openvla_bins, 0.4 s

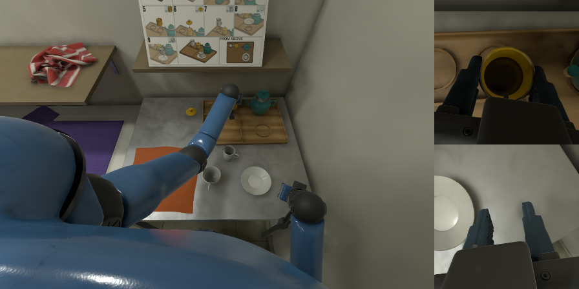R 266 171 655, 20 8 98, 92 34 -22, 36. L 79 -225 932, 12 -8 99, 98 17 -11, 56. Base. Head 19 57. Camera 738, 0 -54 -84

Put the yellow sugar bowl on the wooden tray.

128 128 128 128 128 128 99 124 127 153 127 123 121 116 128 128 128 128 128
